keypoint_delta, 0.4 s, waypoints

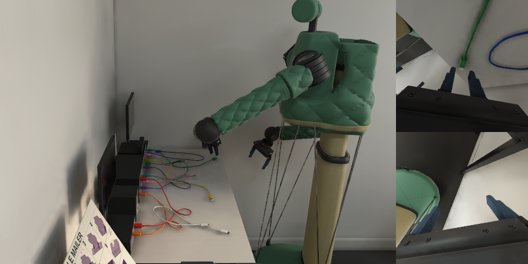R 405 894 2239, -31 93 19, -61 -34 72, 110. L 135 840 2220, 27 90 35, -80 0 60, 31. Base. Camera 889, 1 31 95, 100 -4 0

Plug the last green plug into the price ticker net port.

R500500500500500500500500500 L499533500500500498500500499
